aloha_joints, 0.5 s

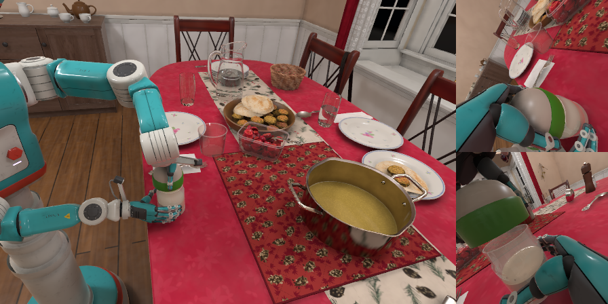R joints 26 -10 -48 68 -34 -8 126, 378 178 804, 18 97 -18, 98 -18 0, 63, tips 10 -13 78, 14 75 79, 3 75 80, -8 76 77, -19 74 64. L joints 103 26 -110 68 93 -112 166, 385 189 875, 0 0 -100, 60 -80 0, 63, tips 9 7 81, 14 -68 82, 3 -69 83, -8 -66 81, -18 -65 69. Torso joints 290. Camera 704 -182 1298, -35 73 -58, 88 47 7
[1.806, 0.457, -1.920, 1.195, 1.629, -1.963, 2.897, 1.00, 0.009, 0.007, 0.081, 0.014, -0.068, 0.082, 0.003, -0.069, 0.083, -0.008, -0.066, 0.081, -0.018, -0.065, 0.069, 0.459, -0.173, -0.835, 1.187, -0.598, -0.146, 2.205, 1.00, 0.010, -0.013, 0.078, 0.014, 0.075, 0.079, 0.003, 0.075, 0.080, -0.008, 0.076, 0.077, -0.019, 0.074, 0.064, 0.290]

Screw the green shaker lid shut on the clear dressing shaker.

[1.796, 0.455, -1.941, 1.184, 1.617, -1.934, 2.893, 0.80, 0.009, -0.036, 0.076, 0.012, -0.046, 0.085, 0.003, -0.053, 0.083, -0.006, -0.055, 0.081, -0.019, -0.065, 0.069, 0.463, -0.182, -0.835, 1.181, -0.599, -0.149, 2.203, 1.00, 0.010, -0.013, 0.079, 0.013, 0.075, 0.079, 0.003, 0.076, 0.080, -0.008, 0.075, 0.077, -0.018, 0.074, 0.064, 0.290]
